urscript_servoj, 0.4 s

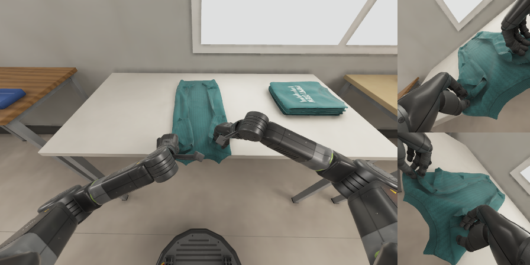R joints 62 40 -63 112 47 -71 36, 498 -98 820, 0 0 -100, 87 49 0, 20, tips 15 30 125, 21 64 126, 4 64 125, -13 65 122, -28 67 109. L joints 44 29 -59 128 -1 -100 67, 461 98 825, 27 3 -96, -96 -10 -27, 0, tips 15 -37 125, 21 -52 126, 5 -53 126, -12 -47 122, -28 -49 109. Torso joints 223. Base. Head 0 42. Camera 130 0 1308, 66 0 -75, 0 -100 0
servoj([1.0898, 0.7009, -1.1078, 1.9556, 0.8117, -1.2382, 0.6226]) # right
rq_move(203) # right
set_thumb([0.015, 0.030, 0.125]) # right
set_index([0.021, 0.064, 0.126]) # right
set_middle([0.004, 0.064, 0.125]) # right
set_ring([-0.013, 0.065, 0.122]) # right
set_little([-0.028, 0.067, 0.109]) # right
servoj([0.7700, 0.5095, -1.0326, 2.2286, -0.0123, -1.7393, 1.1694]) # left
rq_move(254) # left
set_thumb([0.015, -0.037, 0.125]) # left
set_index([0.021, -0.052, 0.126]) # left
set_middle([0.005, -0.053, 0.126]) # left
set_ring([-0.012, -0.047, 0.122]) # left
set_little([-0.028, -0.049, 0.109]) # left
set_torso([0.223])
set_base([0.000, 0.000, 0.0000])
set_head([-0.0016, 0.7341])

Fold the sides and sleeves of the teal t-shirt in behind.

servoj([1.0871, 0.6982, -1.1098, 1.9521, 0.8082, -1.2357, 0.6228]) # right
rq_move(202) # right
set_thumb([0.015, 0.029, 0.125]) # right
set_middle([0.004, 0.065, 0.125]) # right
servoj([0.7321, 0.5432, -1.0791, 2.2628, -0.1117, -1.6817, 1.1928]) # left
rq_move(255) # left
set_thumb([0.020, -0.073, 0.106]) # left
set_index([0.019, -0.030, 0.116]) # left
set_middle([0.005, -0.041, 0.120]) # left
set_ring([-0.012, -0.047, 0.121]) # left
